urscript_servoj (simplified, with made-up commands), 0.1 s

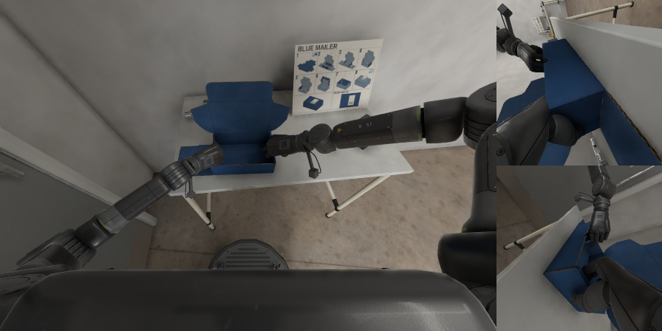R joints 100 39 -135 102 -20 1 69, 485 -98 48, 46 10 -88, -5 99 9, 8, tips 15 36 124, 24 59 125, 6 59 126, -10 41 64, -21 39 58. L joints 20 42 -45 111 10 -27 -41, 509 140 47, 89 12 -43, -13 99 2, 0, tips 14 -40 124, 17 -52 125, 7 -45 62, -10 -43 56, -22 -41 51. Torso joints 292. Base. Head 0 55. Camera 81 0 589, 54 0 -84, 0 -100 0
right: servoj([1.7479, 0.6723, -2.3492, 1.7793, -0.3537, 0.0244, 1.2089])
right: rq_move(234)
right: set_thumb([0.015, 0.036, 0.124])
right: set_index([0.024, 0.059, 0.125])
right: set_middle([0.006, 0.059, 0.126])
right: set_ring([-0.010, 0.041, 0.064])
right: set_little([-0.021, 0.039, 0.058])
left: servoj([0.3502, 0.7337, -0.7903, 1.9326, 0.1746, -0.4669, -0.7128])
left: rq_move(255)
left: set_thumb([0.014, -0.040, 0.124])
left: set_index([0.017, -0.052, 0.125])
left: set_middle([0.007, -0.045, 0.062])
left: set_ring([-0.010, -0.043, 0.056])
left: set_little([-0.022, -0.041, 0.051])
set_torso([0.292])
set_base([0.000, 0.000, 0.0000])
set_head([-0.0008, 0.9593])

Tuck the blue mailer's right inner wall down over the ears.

right: servoj([1.7307, 0.6715, -2.3401, 1.7676, -0.3570, 0.0264, 1.2033])
right: rq_move(255)
right: set_thumb([0.017, 0.047, 0.121])
right: set_index([0.023, 0.054, 0.124])
right: set_middle([0.006, 0.053, 0.123])
right: set_ring([-0.010, 0.041, 0.062])
right: set_little([-0.021, 0.039, 0.057])
left: servoj([0.3437, 0.7260, -0.7932, 1.9152, 0.1660, -0.4636, -0.7141])
left: rq_move(254)
left: set_thumb([0.015, -0.042, 0.123])
left: set_index([0.017, -0.049, 0.124])
left: set_little([-0.021, -0.041, 0.052])
set_base([0.000, 0.000, 0.0002])
